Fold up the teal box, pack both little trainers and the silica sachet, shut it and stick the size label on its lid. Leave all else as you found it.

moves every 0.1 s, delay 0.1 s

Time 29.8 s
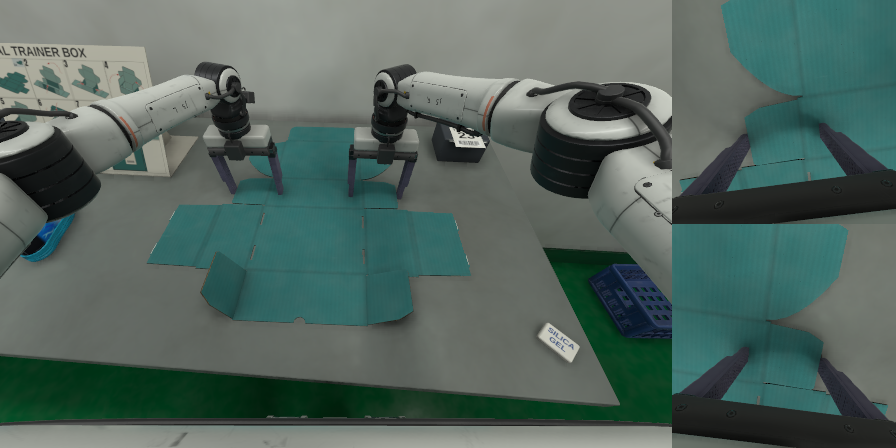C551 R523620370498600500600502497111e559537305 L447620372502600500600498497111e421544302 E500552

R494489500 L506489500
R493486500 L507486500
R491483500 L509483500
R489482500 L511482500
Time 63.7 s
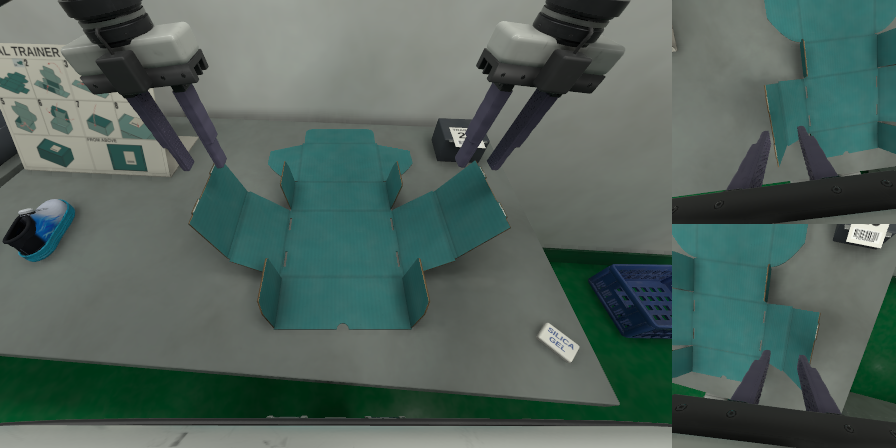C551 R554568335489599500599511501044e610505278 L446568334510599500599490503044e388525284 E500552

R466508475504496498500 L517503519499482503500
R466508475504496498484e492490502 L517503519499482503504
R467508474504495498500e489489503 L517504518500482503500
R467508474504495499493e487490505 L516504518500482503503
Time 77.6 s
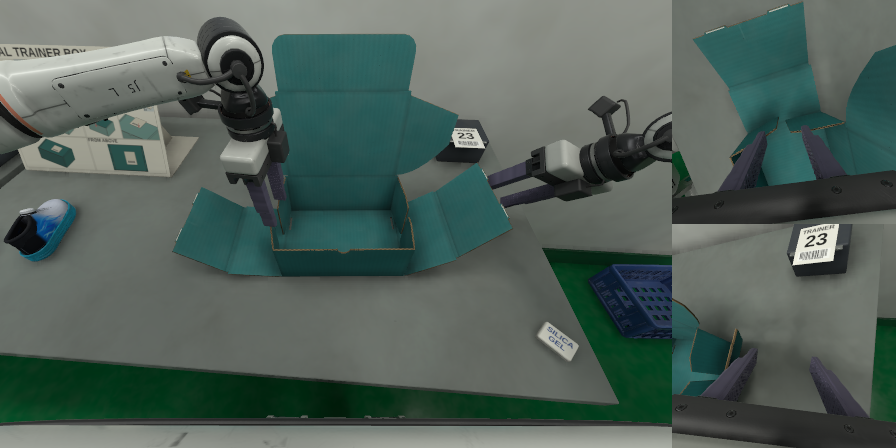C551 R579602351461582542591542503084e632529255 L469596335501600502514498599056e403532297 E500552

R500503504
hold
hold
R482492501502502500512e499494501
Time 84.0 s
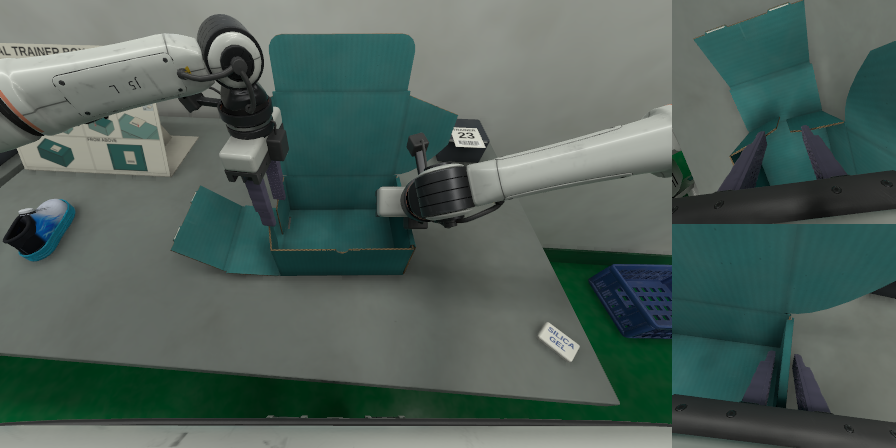C551 R531612350499580561600500501029e596522295 L468596335500600500514500599056e404532296 E500552

hold
hold
R500501500
hold
R500501500
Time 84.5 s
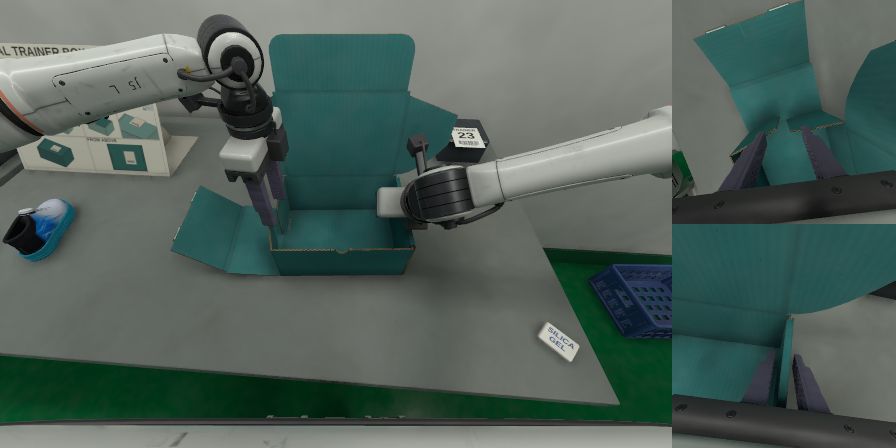C551 R531612350499579561600500501029e596522295 L468596335500600500514500599056e404532296 E500552

hold
hold
L492481505503509502491
R500502501500500500497 L484459508507520504482
R500502500 L479452509509527505500
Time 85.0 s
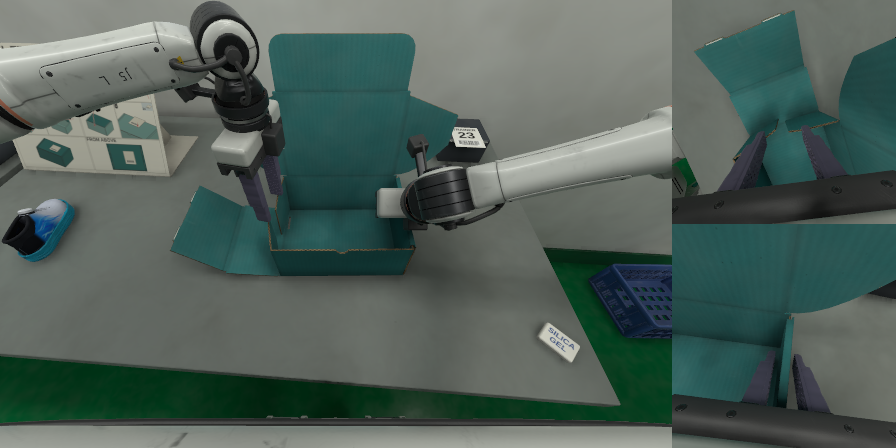C551 R531612350499579561600500501029e596522294 L466590336498600504524497597057e403531295 E500552

R500502499 L476462510510531505476
R500502500 L475475513511532503500
R500502500 L476485514512533501488
R500502500 L477491514511534500500e467503475
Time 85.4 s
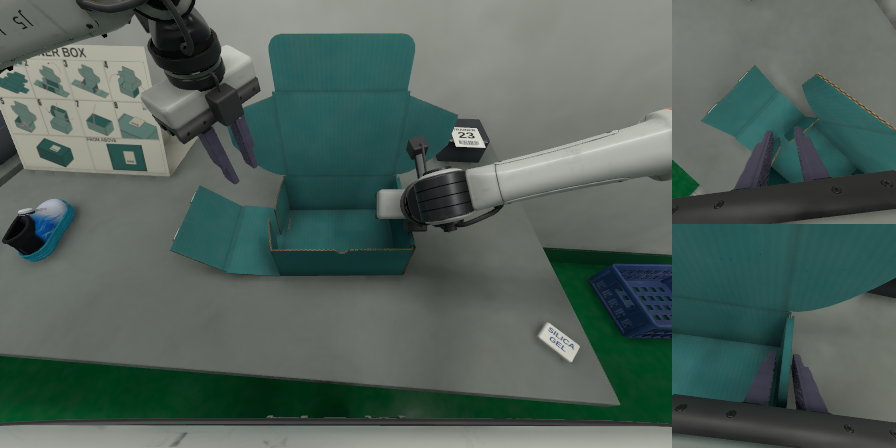C551 R531613350499579561600500501026e596523295 L456575341499598521565485575028e395523290 E500552

R500502500500500500496 L478492513511534500495
R500502500 L478492513511533500500
R500502500 L477493512511532500496
R500502500 L472495510510529498500
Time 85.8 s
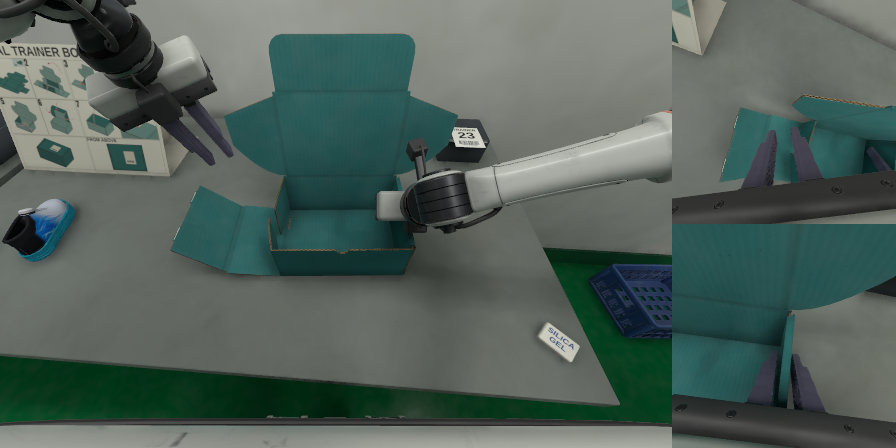C551 R531613350499579561600500501022e596524295 L446572346513593534592476531019e382526279 E500552

R500502500 L465498507508523497497
R499502500 L455503504505513494500
R500503500500500500496 L447508502502505491500
R500503500 L446513500500501491500
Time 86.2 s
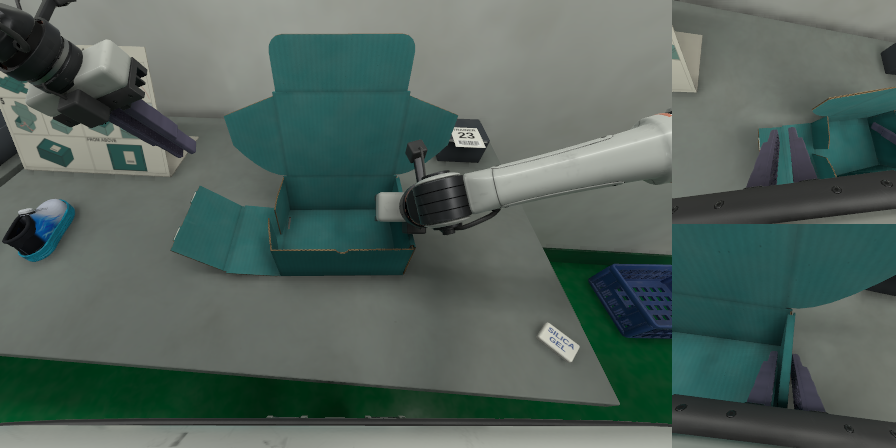C551 R531614350499579561600500501022e596524295 L429572349530588538594467502016e371531264 E500552

R500503500500500500495 L453520500500500492500
R500504501 L473536500501500495500
R500504501 L492552500502499498497
R500504501 L503561500501499500497e498509494
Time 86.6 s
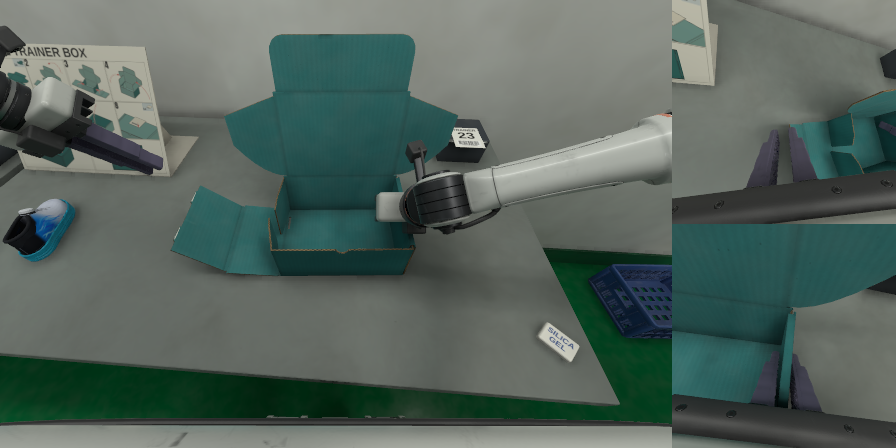C551 R531615350499580560600500501017e596524295 L413587349539583539590457501016e365537251 E500552

R501505501 L507562501501499501497e500510498
R501505501 L517557501502499501500e502511504
R501506501501501499497 L525549500503499500500
L518528500
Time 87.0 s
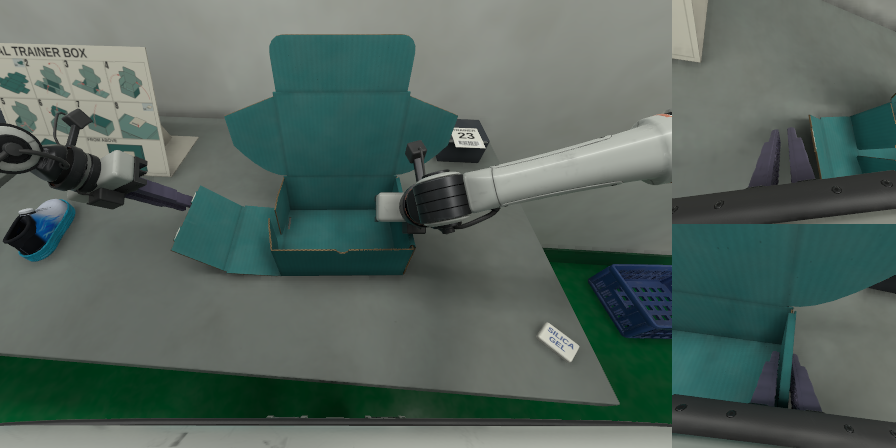C551 R531615350499580560600500501017e596524295 L418610349538583541591458501013e365541252 E500552

R501505502502500500500 L506509500
hold
hold
hold
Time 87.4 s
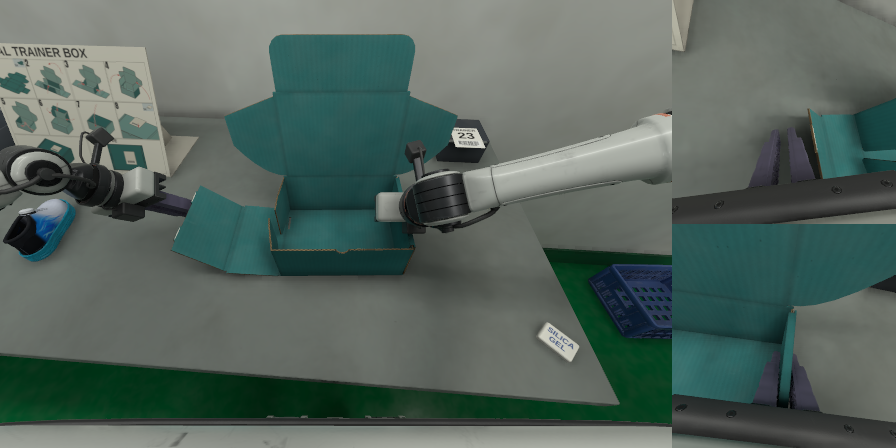C551 R531615350499580559600500501014e596524295 L421614349538582543591458501013e366543253 E500552

hold
L489475498499500502500
L482452494499500504500
L495451489499500507500
L516465484498500509500
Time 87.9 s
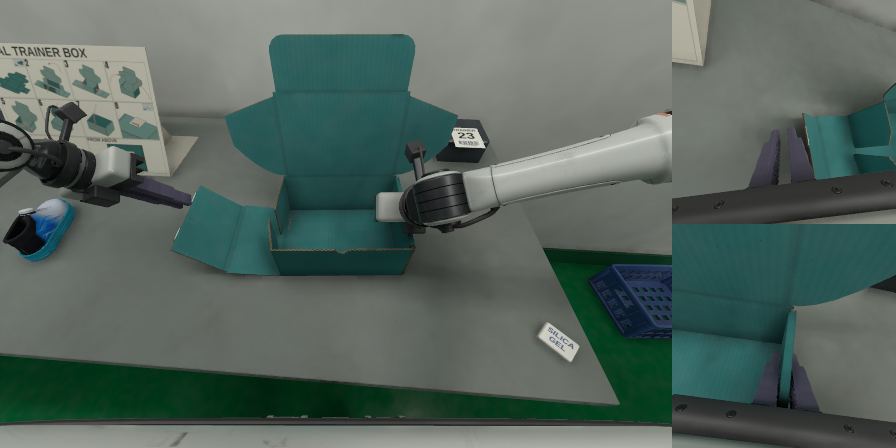C551 R531615350499580560600500501014e596524295 L416601347534584542592462501013e365540250 E500552

L537477481499500510500
L551486479500500510500
L557496478499500510500e515495537
L557505480499500509500
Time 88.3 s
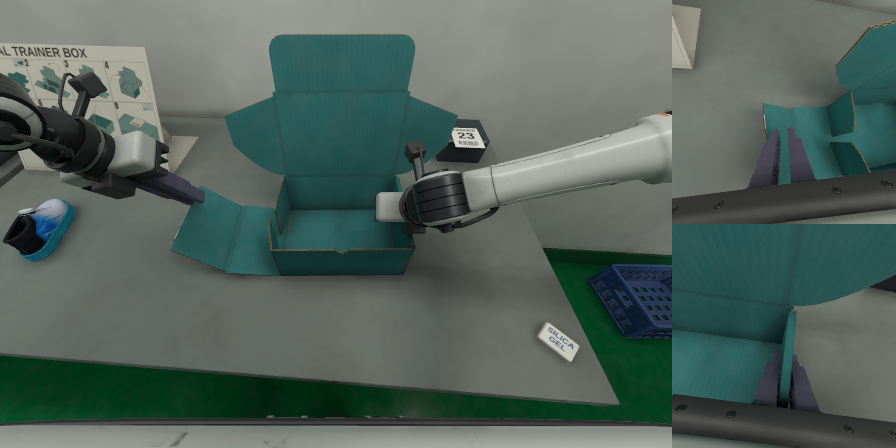C551 R531615350499580559600500501014e596524295 L434592338521588542597476502013e366537255 E500552

L552517483500500507500
L547526486500500505500
L538526492
L530520498
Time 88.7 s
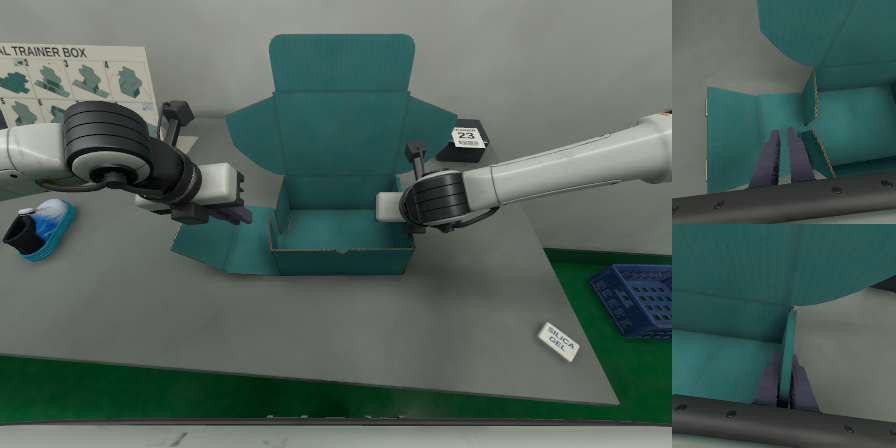C551 R531615350499581559600500501014e596524295 L456599331512590541599486502013e376538273 E500552

L527511501
L526504501499500500500
L517501501
hold
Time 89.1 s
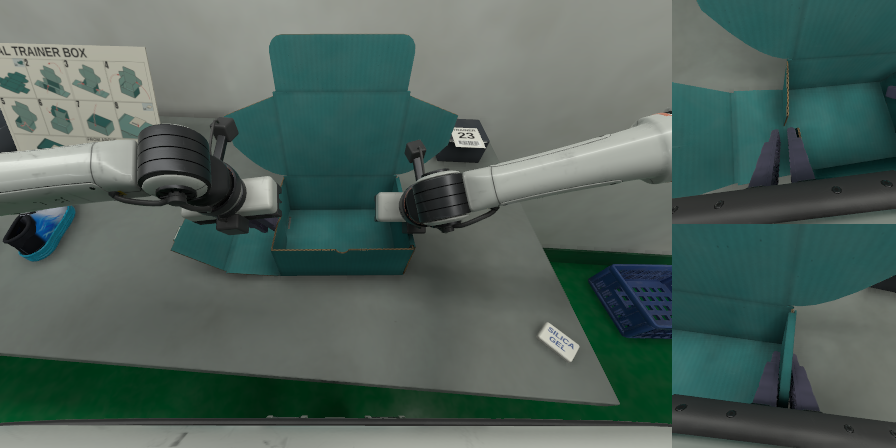C551 R531615350499580559600500501014e596524295 L467604331512591541599486502013e386542283 E500552

hold
hold
L500500500
L497498500
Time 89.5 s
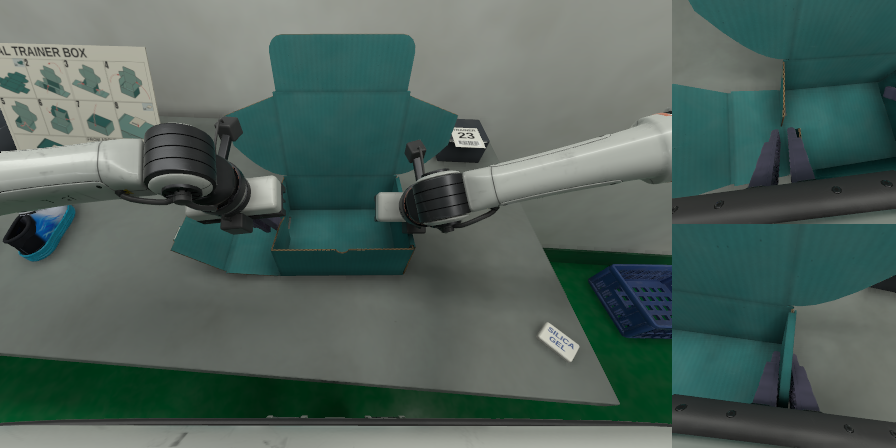C551 R531615350499580559600500501014e596524295 L467603331512591541599486502013e387542284 E500552

L478489501500500499500e482491483
L459479502e468485468
L452473505500500497500e463486458
L453473508500500495500e469490457
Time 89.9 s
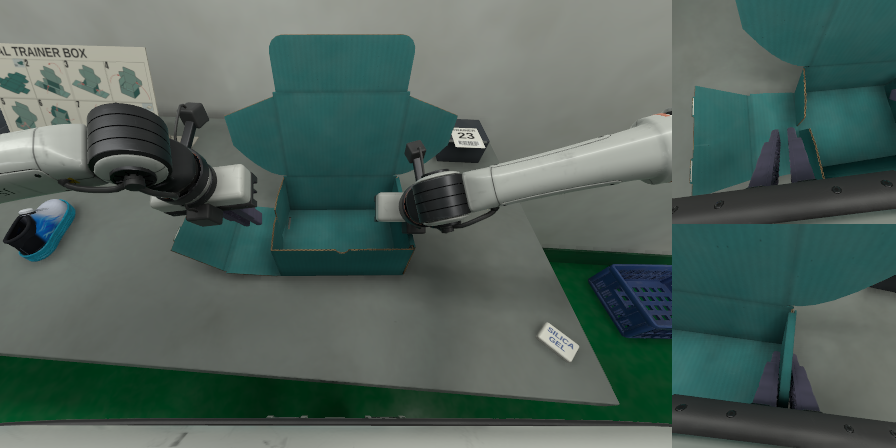C551 R531615350499580559600500501014e596524295 L455597331513590541599485502013e380539277 E500552

L451482512500500494500e472493455
L447493515500500493500
L445498516500500492500
L446499516500500493500
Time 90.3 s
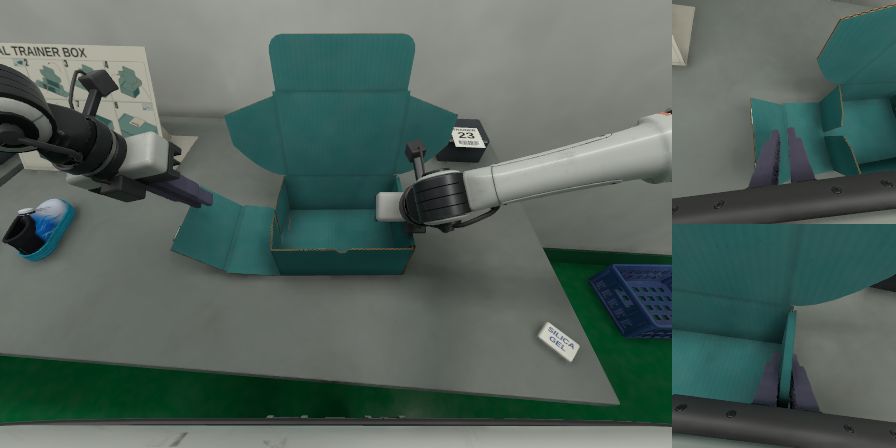C551 R531615350499581559600501501014e596524295 L433590337522588541597475502013e367536257 E500552

L451505516500500493500
L460513516500500493500
L478531517500500494500
L497547517500500494500
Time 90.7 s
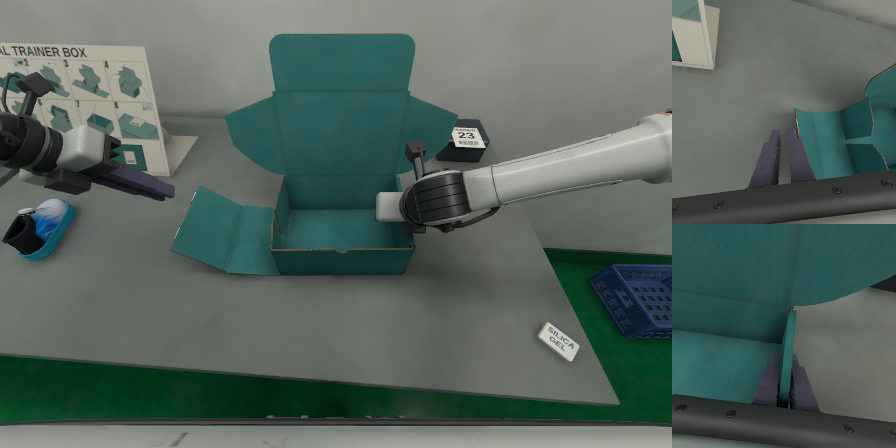C551 R531615350499580559600500501014e596524295 L414594343532585541593464502013e363537246 E500552

L515551513501499495500
L523544509502499497500
L518526504
L507509501
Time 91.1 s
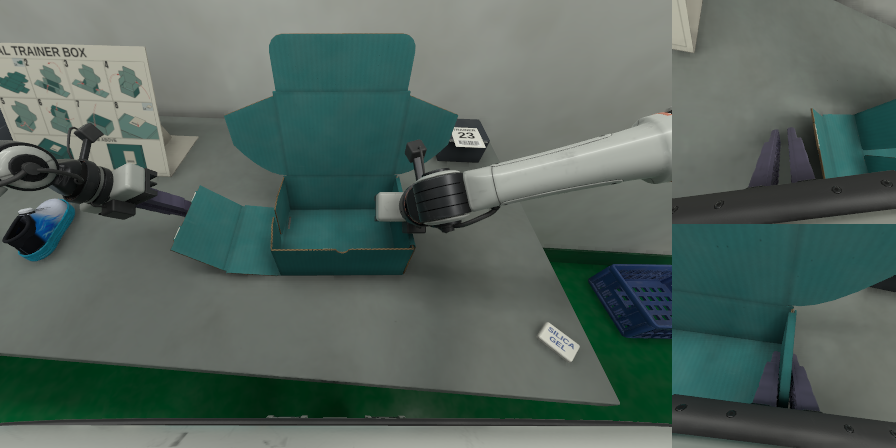C551 R531615350499581559600501501014e596524295 L419613348538582543591458502013e365542251 E500552

hold
hold
L518497501
L535492502500500500521e505498514
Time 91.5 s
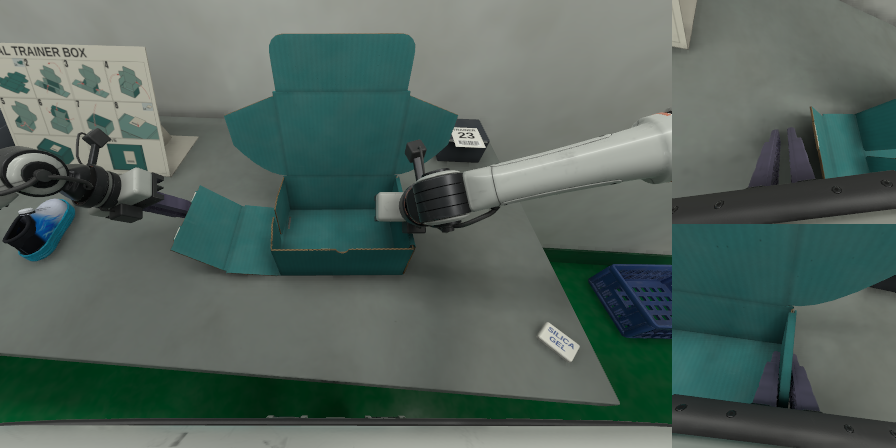C551 R531615350499580559600500501014e596524295 L421614348537582543591458502013e366543252 E500552

L538484502501500500500
L531476501502499500540
L525468501504498500540
L521465501506497500540
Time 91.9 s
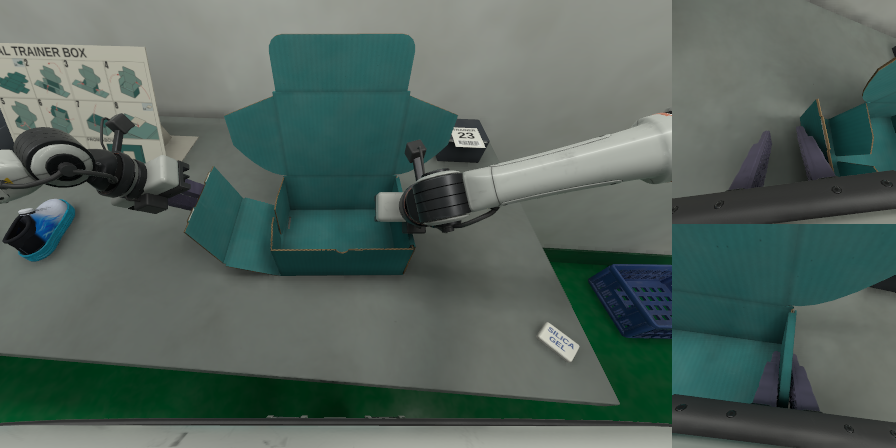C551 R531615350499580559600500501014e596524295 L435606349537581545591458502051e368542257 E500552

L512478501505498500525
L504493501
hold
hold
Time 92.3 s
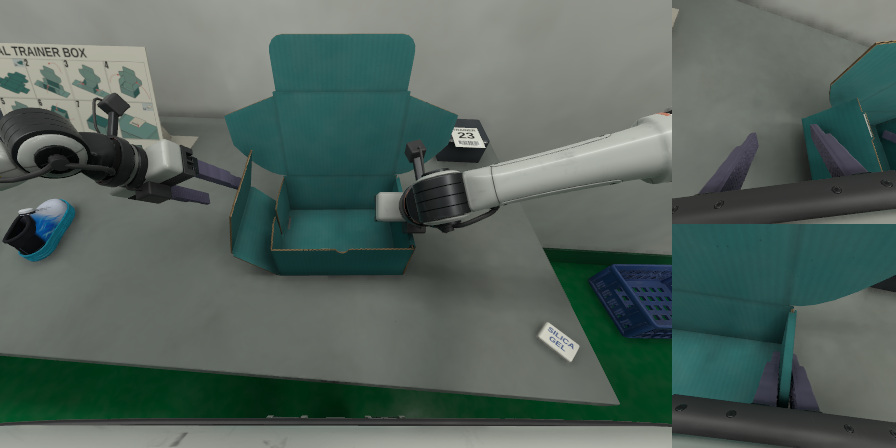C551 R531615350499581559600500501014e596524295 L440597349535578551591458502084e368540258 E500552

hold
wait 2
L500502501
hold
hold
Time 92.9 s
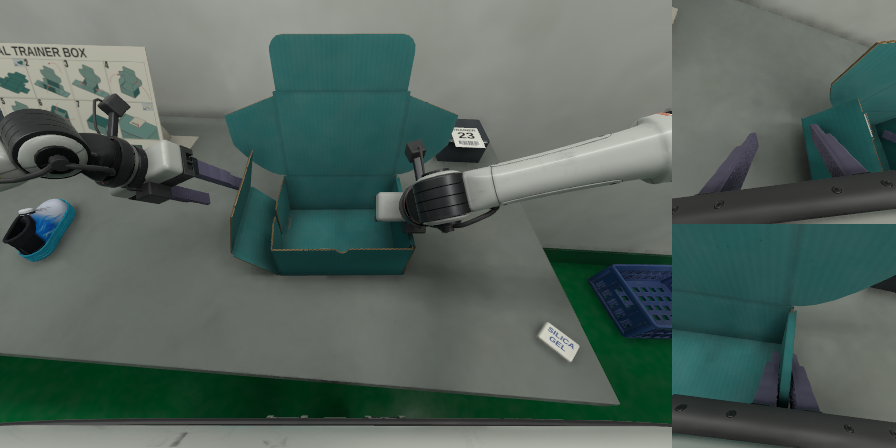C551 R531615350499580559600500501014e596524295 L440598349536578551591458502084e367540257 E500552

hold
L518492501504498500512
L536484501508496500511
L545484501506497500500
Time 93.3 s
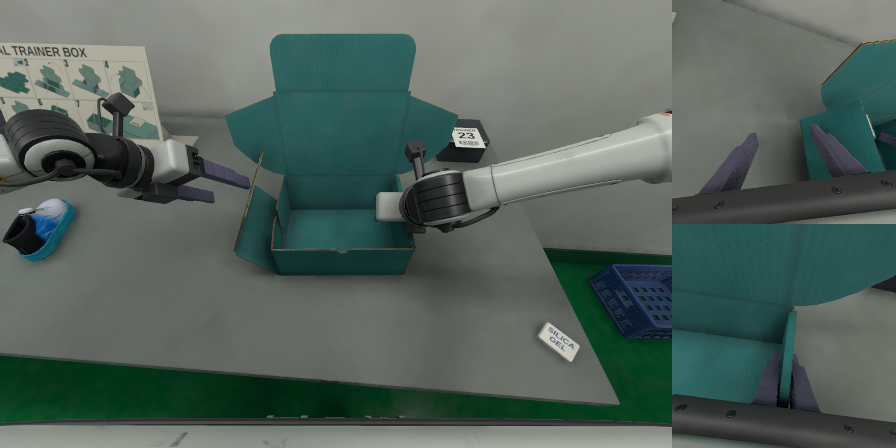C551 R531615350499580559600500501014e596524295 L447594349534575556591458502084e369541261 E500552

L546491501502499500508e518501532
L547498502e522501535
L547503501
L546504501
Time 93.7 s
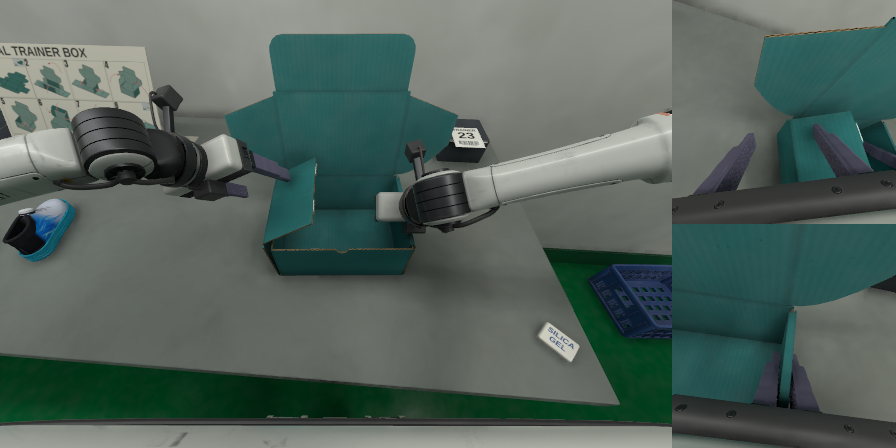C551 R531615350499580559600500501014e596524295 L465592350533574558591458502092e375542272 E500552

L542505501
L526511501500500501500
L509517500500500503495
L502520499500500507500
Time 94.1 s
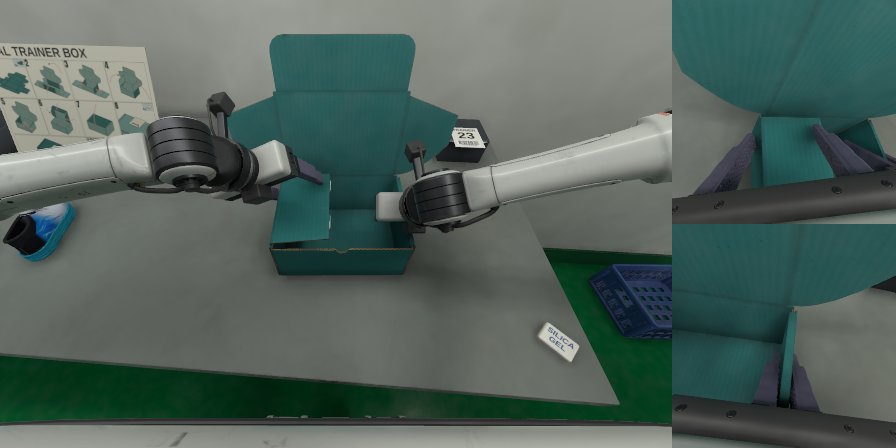C551 R531615350499580559600500501014e596524295 L479595350532575559591459502092e387545284 E500552

L500519500499500512485e516497514
L498516501499500514500
L496514501500501514477
L497514499499501514500
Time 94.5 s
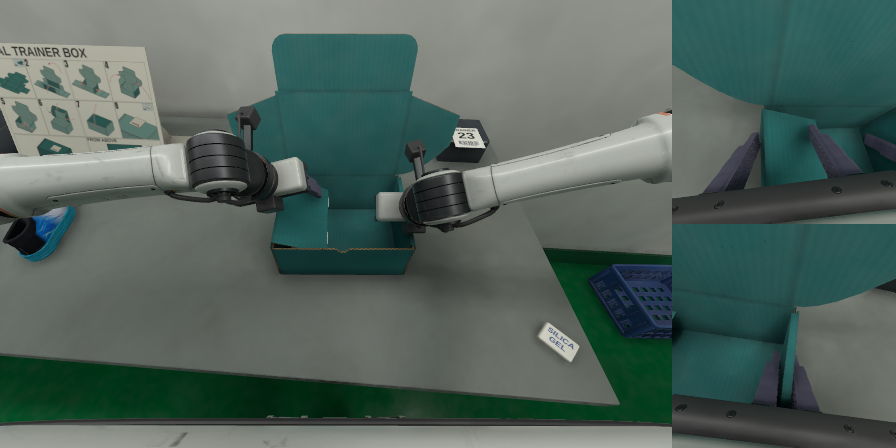C551 R531615350499581559600500501014e596524295 L478602350517579559597477503069e393545289 E500552

L498514499499501513490
L495513500499500512488
L495512499499500511490
L493512500499500507490
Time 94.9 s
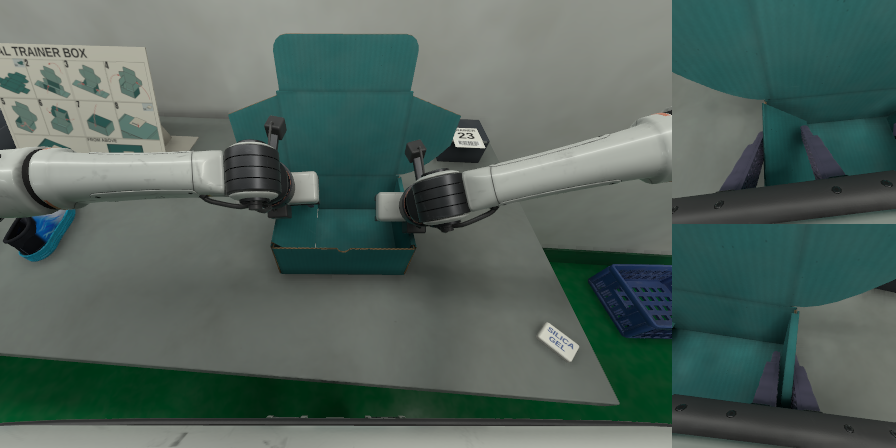C551 R532615350499580559600500501014e596524295 L476607350501581558600496503048e401544294 E500552

L492512500499501502490
L490511500499500500479
L490509500
L494508500
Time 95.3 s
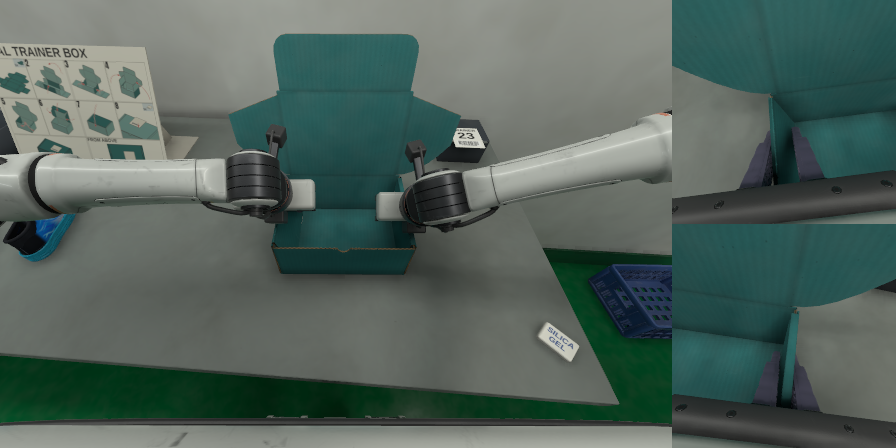C551 R532615350499580559600500501014e596524295 L473610350500581558600499502025e401545294 E500552

hold
hold
hold
hold
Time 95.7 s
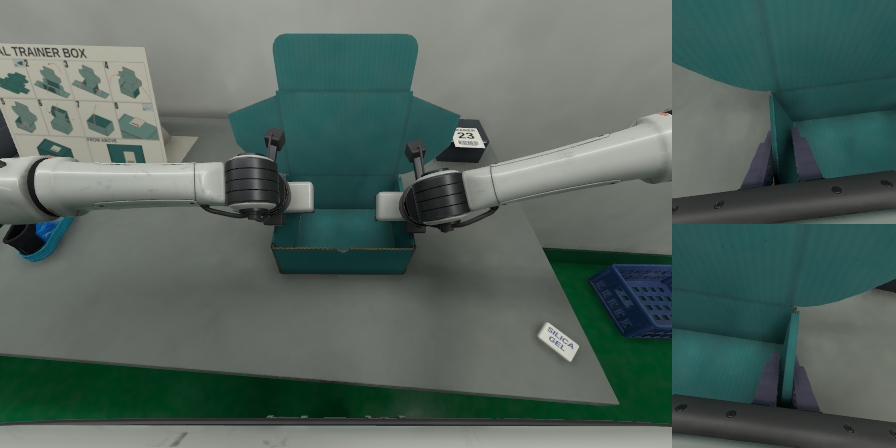C551 R531615350499580559600500501014e596524295 L472611350500581558600499502024e400546294 E500552

hold
hold
hold
L496503501500500501490
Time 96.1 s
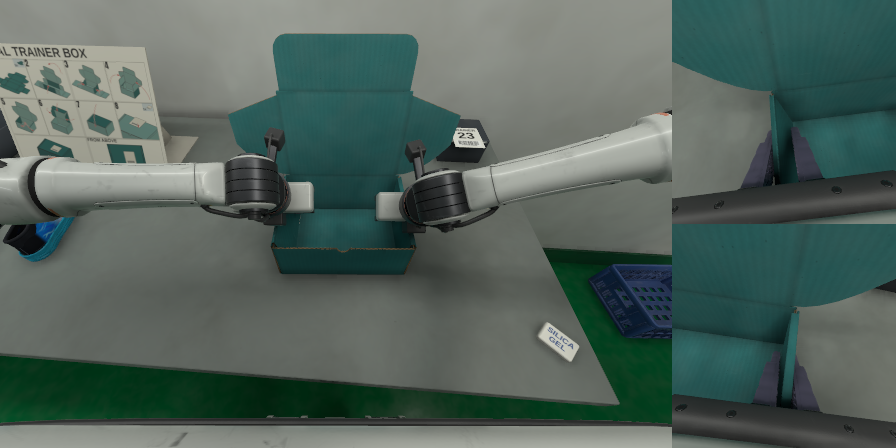C551 R531615350499580559600500501014e596524295 L472611350500581558600499502024e400546294 E500552

L495505503502500501500
L493506505504501501500
L493505504503501501500
L496504504502500501492
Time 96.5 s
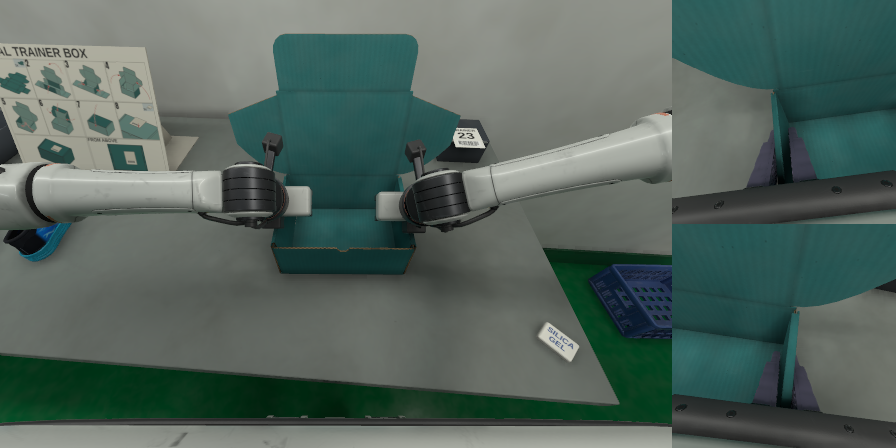C551 R531615350499580559600500501014e596524295 L472612350501579561600499500015e399547293 E500552

L497504503500499501492
hold
hold
L499505502500499500495
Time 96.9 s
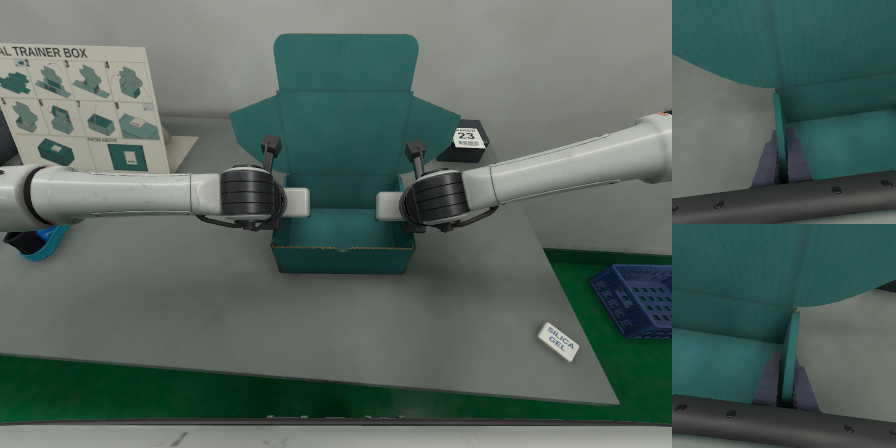C551 R532615350500580559600500501014e596524295 L471612350500579562600500500009e399547292 E500552

L499509502
L500514502
L500518502
R500502501500500500500 L500501501500500500500
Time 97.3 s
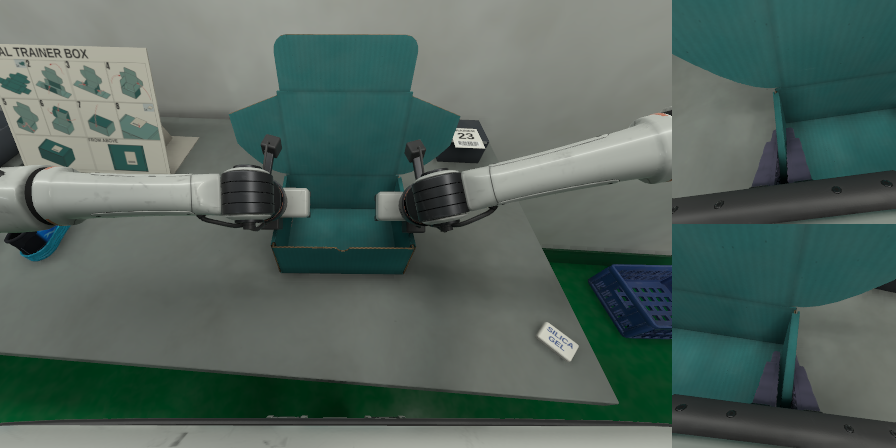C551 R532615351500580559600500501014e596525296 L471612351500579562600500500008e399547293 E500552

hold
hold
R500500501
hold
